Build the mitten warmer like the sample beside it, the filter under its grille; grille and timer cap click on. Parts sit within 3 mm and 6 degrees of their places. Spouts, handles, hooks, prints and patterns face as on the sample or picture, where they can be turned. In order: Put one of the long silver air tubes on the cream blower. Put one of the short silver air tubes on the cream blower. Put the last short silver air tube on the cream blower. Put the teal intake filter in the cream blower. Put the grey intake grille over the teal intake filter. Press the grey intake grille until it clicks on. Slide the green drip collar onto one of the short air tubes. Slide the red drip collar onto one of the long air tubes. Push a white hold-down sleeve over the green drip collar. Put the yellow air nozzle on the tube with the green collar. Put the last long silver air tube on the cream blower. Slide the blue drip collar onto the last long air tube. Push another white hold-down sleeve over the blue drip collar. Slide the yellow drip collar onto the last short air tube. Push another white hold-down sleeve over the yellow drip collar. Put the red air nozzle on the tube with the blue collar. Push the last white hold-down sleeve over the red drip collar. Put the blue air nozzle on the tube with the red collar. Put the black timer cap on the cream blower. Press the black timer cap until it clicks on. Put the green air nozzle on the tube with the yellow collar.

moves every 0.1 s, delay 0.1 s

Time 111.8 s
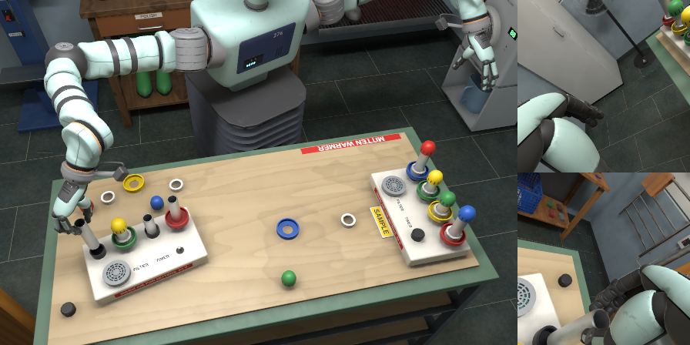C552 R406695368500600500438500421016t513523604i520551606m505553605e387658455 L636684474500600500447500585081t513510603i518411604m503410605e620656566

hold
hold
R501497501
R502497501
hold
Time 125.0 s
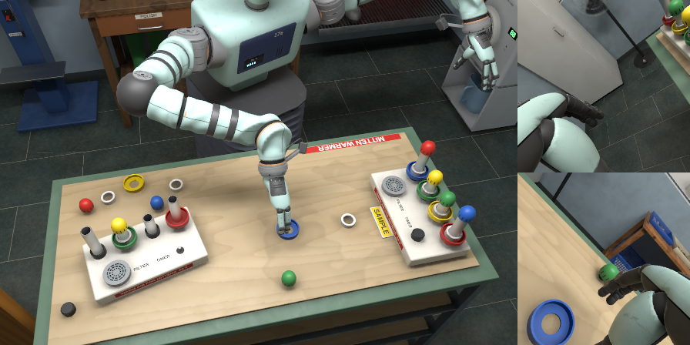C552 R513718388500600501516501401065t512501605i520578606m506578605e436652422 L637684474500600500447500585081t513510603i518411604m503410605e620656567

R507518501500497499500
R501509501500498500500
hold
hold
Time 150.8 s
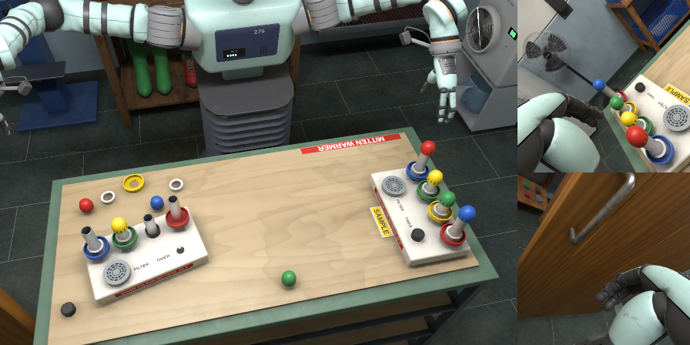C552 R347684418499600499438499422045t513510605i520568605m505568605e359659509 L600674437500600500480500598081t513510603i518411604m503410605e614649529

hold
R506496501t500498500i500503501m500503500
R513495502500498500500t500492500i500508501m500508500
R524503504500494500500t500490500i500509500m500509500
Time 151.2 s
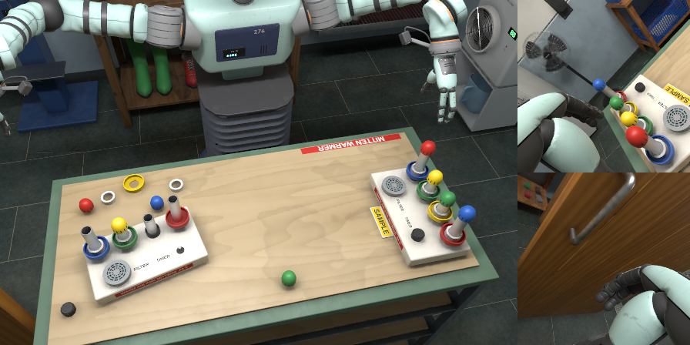C552 R348684418499600499438499421046t513510605i520569605m506569605e359659509 L600674437500600500480500598081t513510603i518411604m503410605e614649529

R535514504500489500500m500507500
R542521504500485500500t500496500
R544525504500483499500
R543525504500482499500
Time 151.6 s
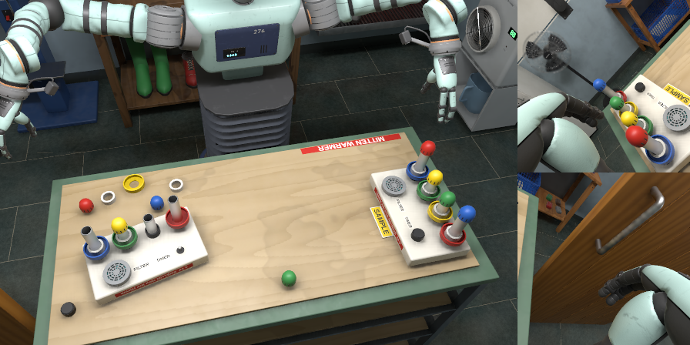C552 R362689419499600499451499413064t513501605i520577605m506578605e358660511 L600674437500600500480500598081t513510603i518411604m503410605e614649529

R540524504501481500500e499504500
R539523504501481499500e499504498
R539523504500481499500e500501496
R539524504500481499500e501499493
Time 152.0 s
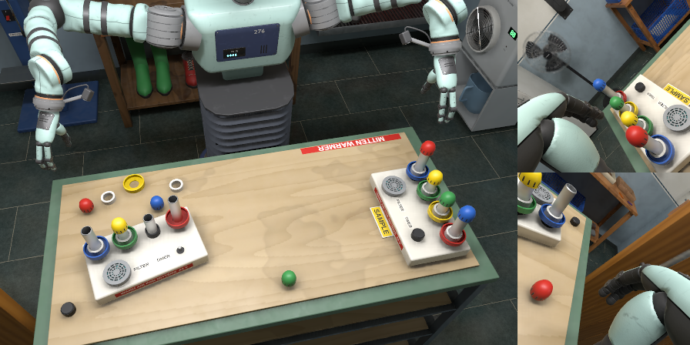C552 R380701420499600499477499403065t513500605i520578605m506578605e358661512 L600674437500600500480500598081t513510603i518411604m503410605e614649529

R540524504500482499500
R540525504500482499500
R540525504501482500500
R540526504501483500500
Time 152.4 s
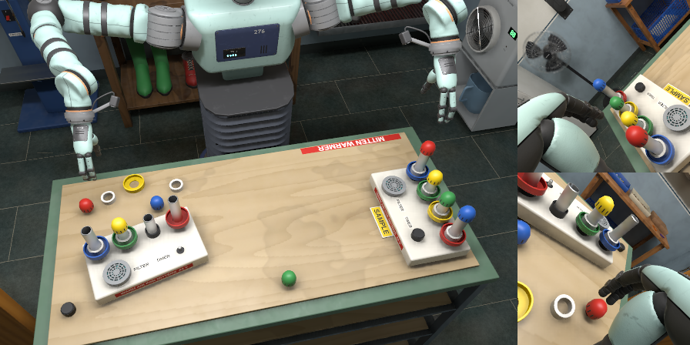C552 R398712421500600499505499400065t513500605i520578605m506578605e358660509 L600674437500600500480500598081t513510603i518411604m503410605e614649529

R538526504500485499500
R527521503500489499500
R515515502500493499500
R506508502
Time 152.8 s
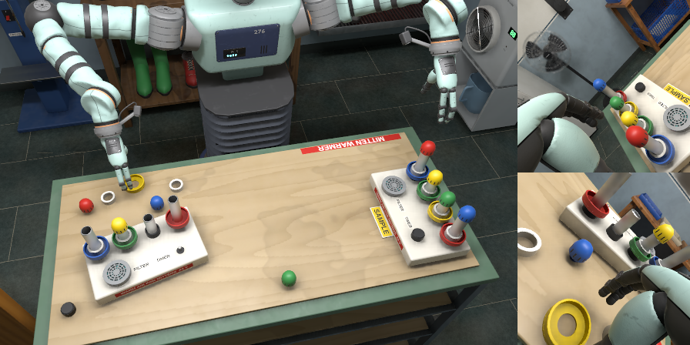C552 R414723423499600500527500404065t513500605i520578605m506578605e361658499 L600674437500600500480500598081t513510603i518411604m503410605e614649529

R501501502500499500500
hold
hold
hold
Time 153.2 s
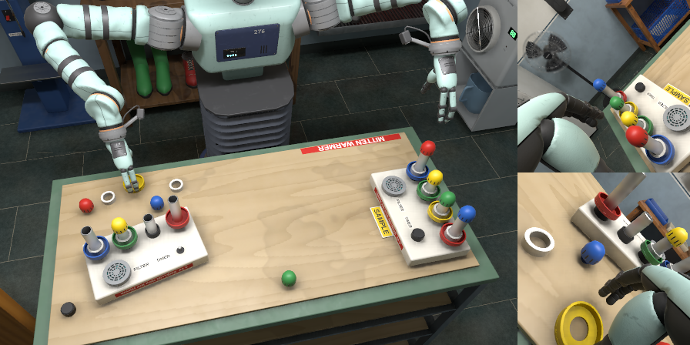C552 R415726423500600500530500404065t513500605i520578605m506578605e361658498 L600674437500600500480500598081t513510603i518411604m503410605e614649529

hold
R500498500
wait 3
R499503503499500500500
R499508504t500502500i500496500m500497500
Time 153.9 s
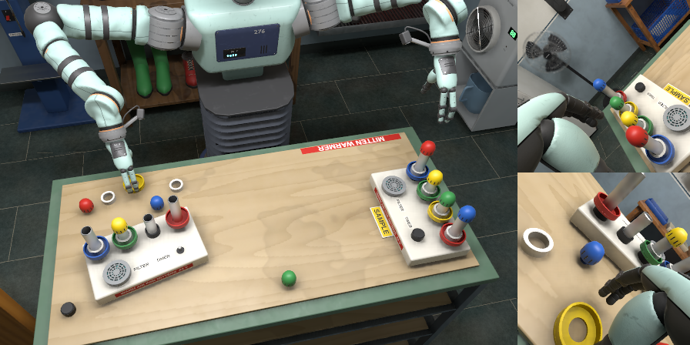C552 R415726423500600500530500404065t513500605i520578605m506578605e361658498 L600674437500600500480500598081t513510603i518411604m503410605e614649529

R500510503t500504500i500494500m500495500
R500509502500500499500t500504500i500494500m500495500
Rt500504500i500494500m500495500
R500500501t500504500i500494500m500495500
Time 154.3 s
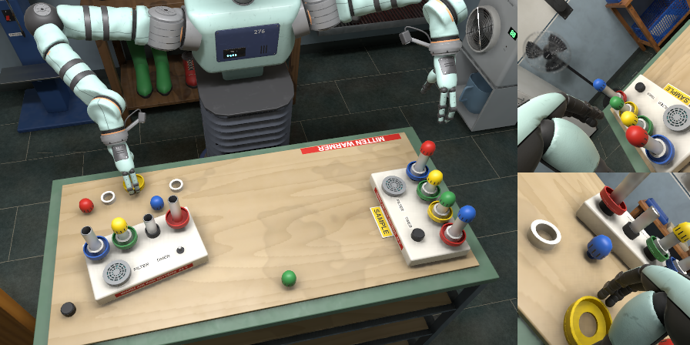C552 R415730424500600500530500404057t513503605i520573605m506574605e361658497 L600674437500600500480500598081t513510603i518411604m503410605e614649529

Rt500504500i500495500m500495500
Rt500499500i500500501m500495500
Rt500501500i500499500m500499500
Rt500507500i500497500m500498499
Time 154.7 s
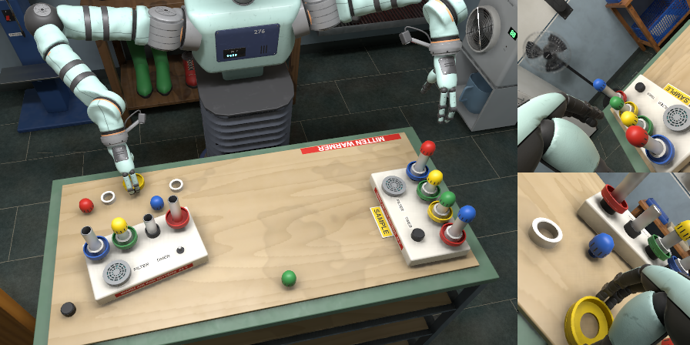C552 R415731424500600500530500404052t513504605i520569605m505569606e361658497 L600674437500600500480500598081t513510603i518411604m503410605e614649529

R500497501t500514500i500494499m500496499
R501490499t501516499i499493499m500494499
R503482495t501514499
R507475485t501514499i499492500m500493499
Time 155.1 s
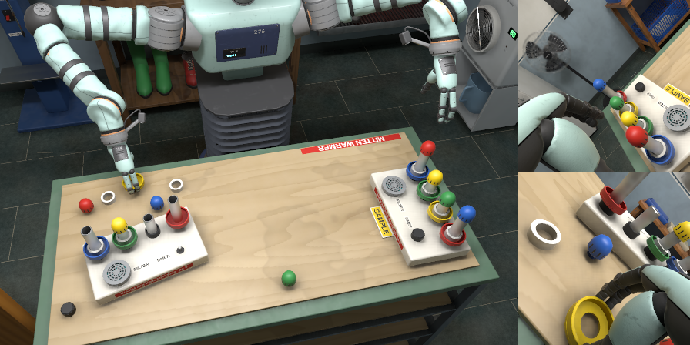C552 R415729423500600500530499404050t513506605i520568605m505569605e361658497 L600674437500600500480500598081t513510603i518411604m503410605e614649529

R513468475
R517466468e515488471
R518466465e520484468
R518467464499501501500
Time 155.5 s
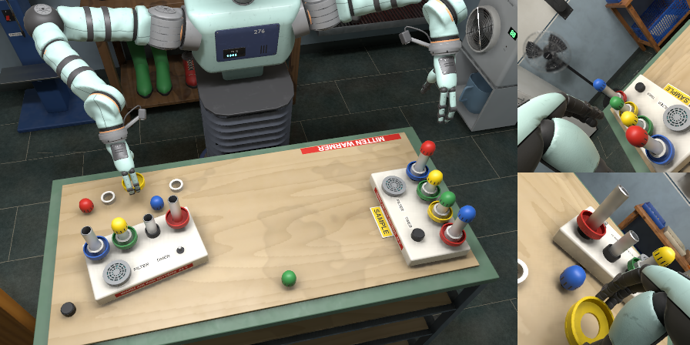C552 R420717413500600500530500405049t513507605i520568606m505569605e365655489 L600674437500600500480500598081t513510603i518411604m503410605e614649529

R519468463
R519470462
R519473462500500500500
R518483464
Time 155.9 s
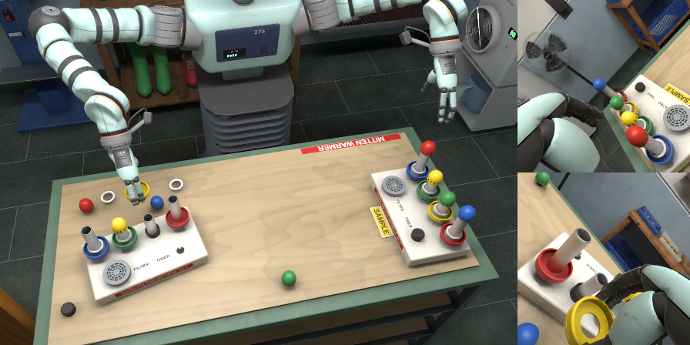C552 R429703396500600500529500404049t513507605i520568606m505569605e376648476 L600674437500600500480500598081t513510603i518411604m503410605e614649529

R516494469
R509505480
R503511491
R500508498
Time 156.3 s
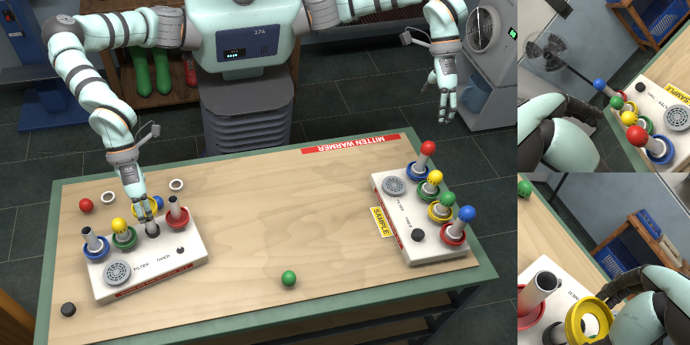C552 R436700382499600501529501404049t513507605i520568606m505569605e387647465 L600674437500600500480500598081t513510603i518411604m503410605e615649529

hold
hold
hold
R500502501500500499500
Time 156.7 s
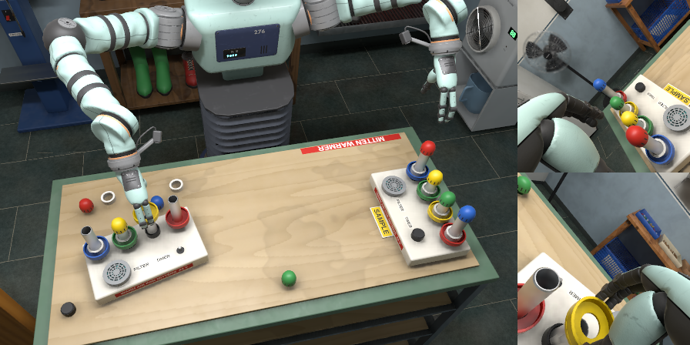C552 R436702381500600500529500404049t513507605i520568606m505569605e387648464 L600674437500600500480500598081t513510603i518411604m503410605e615649529

R500505502500500497500
R499507502
R499508502500500499500
R499510502e503501497
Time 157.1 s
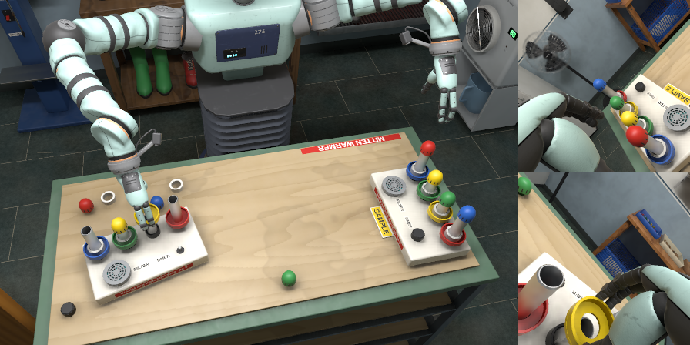C552 R436705381502600500529500404049t513507605i520568606m505569605e386649464 L600674437500600500480500598081t513510603i518411604m503410605e615649529

R500513501
R500518501
R500522501t501511499i499494499m500495499
R499517501t500504500i500498500m500498500
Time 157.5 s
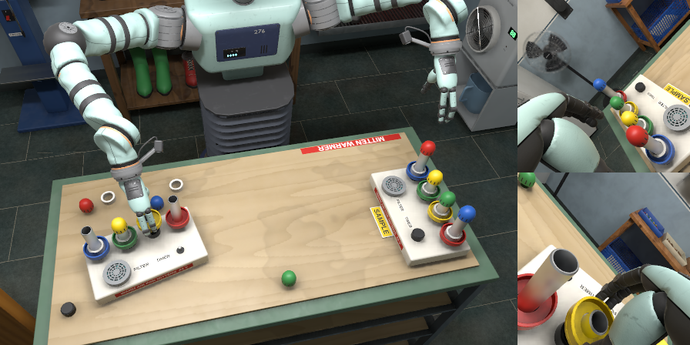C552 R436712381502600500529500404049t513507605i520568606m505569605e387651463 L600674437500600500480500598081t513510603i518411604m503410605e615649529

R499510501t500499500i500501500m500501500
R499505502t500499500i500502500m500502500
Rt500499500i500502500m500502500
Rt500498500i500502500m500502500
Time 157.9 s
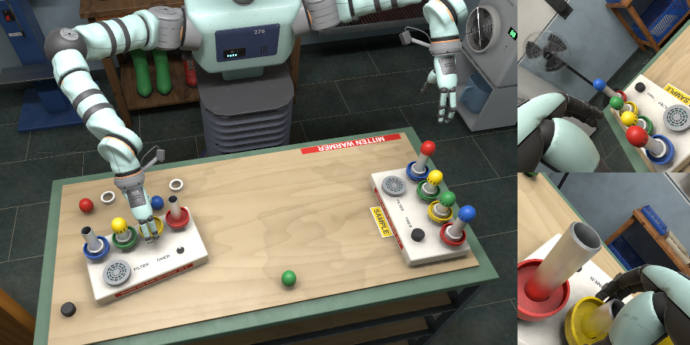C552 R436718381502600500529500404053t513505605i520569606m506570605e387653462 L600674437500600500480500598081t513510603i518411604m503410605e615649529

R500498501t500495500i500507500m500507500
Rt500495500i500507500m500507500
Rt500498500
R500494501
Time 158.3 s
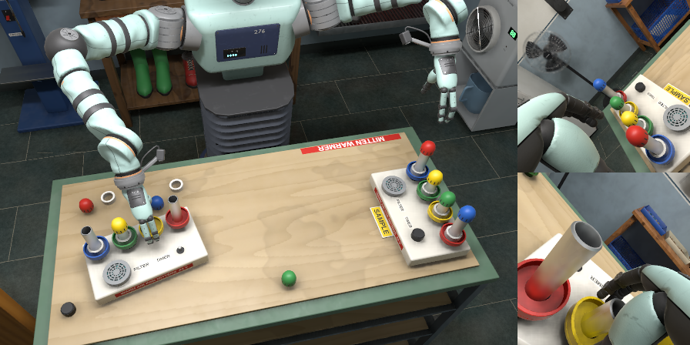C552 R436718381502600500529500404062t512501605i520576606m506576605e387653462 L600674437500600500480500598081t513510603i518411604m503410605e615649529

R500486501
R499475502t500504500i500497500m500495500
R497461503t500510500i500491500
R493457507500501500500t500505500m500495500
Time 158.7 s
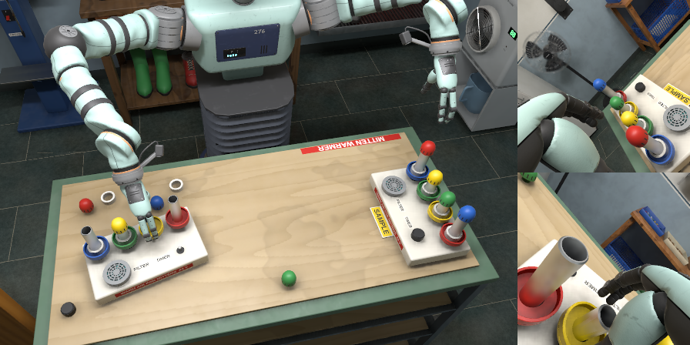C552 R436712381502600500529500404063t512501605i520577606m506577605e386651463 L600674437500600500480500598081t513510603i518411604m503410605e615649529

R484465515500502500500t500504500i500497500m500495500
R475479523500503500500t500503500i500498500m500495500
R466496530500504501500t500504500i500500499m500498500e475499529
R461509534501504501500t500501500m500498500
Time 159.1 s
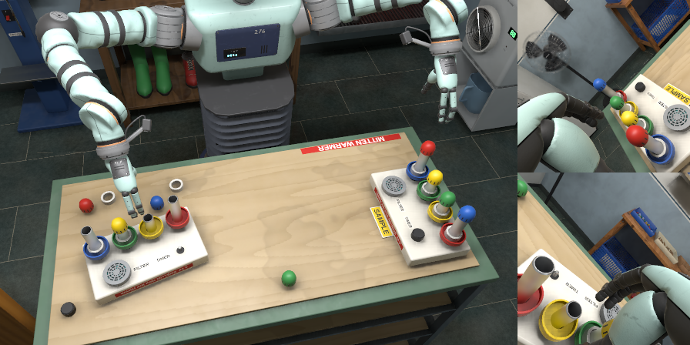C552 R429697387503600500526499403050t513508605i520570606m506570605e380648471 L600674437500600500480500598081t513510603i518411604m503410605e615649529

R461517534501505501500t500502500i500499500m500498500
R463524533501505501500t501507499i500496500m500495499
R466528531501504501500t500502500i500499500m500499500
R470532527500504501500t500499500m500501500
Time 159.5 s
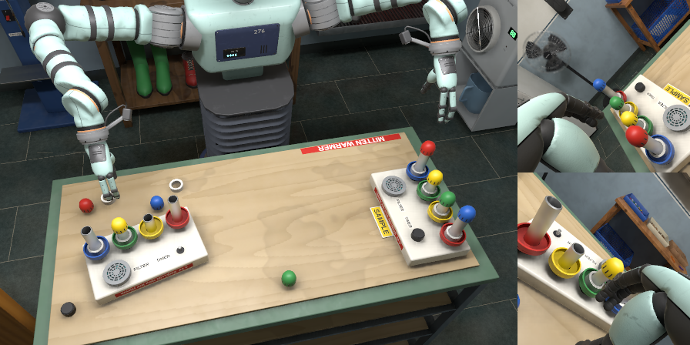C552 R412705402501600500519500402043t513512604i520568605m505567605e367652487 L600674437500600500480500598081t513510603i518411604m503410605e615649529

R476537522500504500500
R484535516501503500500
R492527508501502501500
R498516503
